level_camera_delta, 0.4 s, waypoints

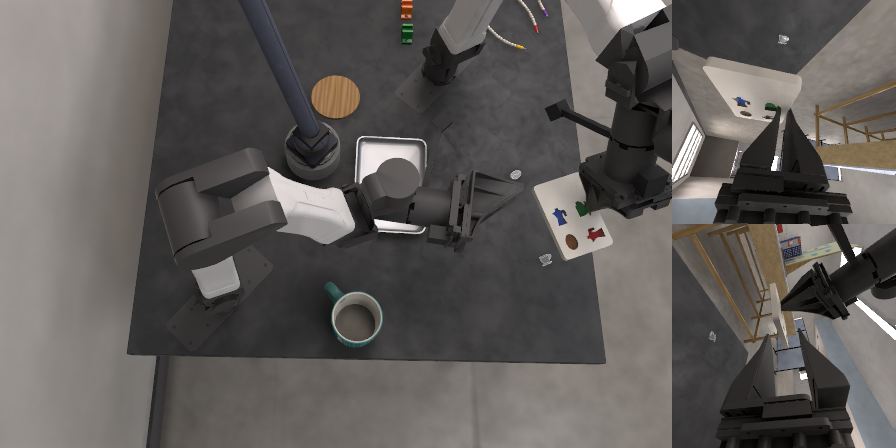R 255 738 281, 99 -1 -16, -1 -100 -2, 36. L 372 735 263, 16 86 -49, 95 1 32, 9. Camera 927, 0 95 30, 100 0 0

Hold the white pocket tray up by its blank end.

R539506505502503502500 L500500500500500500491
